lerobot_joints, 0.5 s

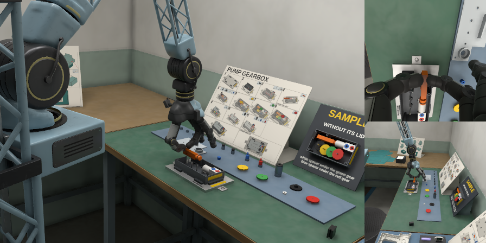R joints 1 36 -6 125 10 14 0, 603 -65 58, 9 -3 -100, 96 -27 10, 5, tips 0 -16 159, 30 96 176, 0 12 160, -30 97 175. Torso joints 539. Camera -466 -759 579, 79 53 -32, 57 -82 5
{"j1.pos": 1.5, "j2.pos": 36.4, "j3.pos": -5.6, "j4.pos": 124.8, "j5.pos": 10.1, "j6.pos": 13.8, "j7.pos": 0.3, "grip.pos": 3, "thumb_x.pos": 0.0, "thumb_y.pos": -15.7, "thumb_z.pos": 158.5, "index_x.pos": 30.3, "index_y.pos": 95.8, "index_z.pos": 175.6, "middle_x.pos": 0.0, "middle_y.pos": 12.3, "middle_z.pos": 160.4, "ring_x.pos": -30.3, "ring_y.pos": 97.1, "ring_z.pos": 175.3, "t1.pos": 538.6}

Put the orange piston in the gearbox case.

{"j1.pos": 1.4, "j2.pos": 36.9, "j3.pos": -5.9, "j4.pos": 124.4, "j5.pos": 10.1, "j6.pos": 14.0, "j7.pos": 0.3, "grip.pos": 0, "thumb_x.pos": 0.0, "thumb_y.pos": -3.3, "thumb_z.pos": 150.9, "index_x.pos": 30.3, "index_y.pos": 95.3, "index_z.pos": 175.7, "middle_x.pos": 0.0, "middle_y.pos": -6.3, "middle_z.pos": 148.9, "ring_x.pos": -30.3, "ring_y.pos": 95.8, "ring_z.pos": 175.8, "t1.pos": 538.6}
